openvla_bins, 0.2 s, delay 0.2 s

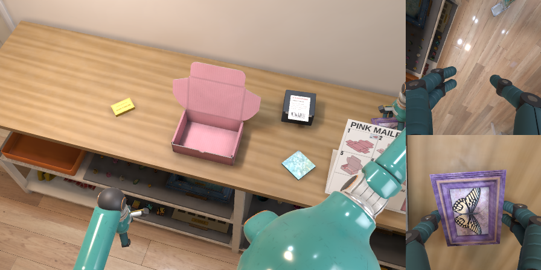R 717 -31 1659, 5 53 85, -2 -85 53, 95, tips 0 -60 146, 12 52 147, -12 52 147. L -235 296 1350, 2 52 85, 13 84 -52, 53, tips 0 35 145, 12 -35 147, -12 -35 147. Base. Camera 1459, -4 -54 -84

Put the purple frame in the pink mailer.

128 124 121 128 127 126 161 128 128 128 128 128 128 128 128 128 128 128 128 128 128 128 108 128 128 128 128 128 128 128 128 128 128 128 128
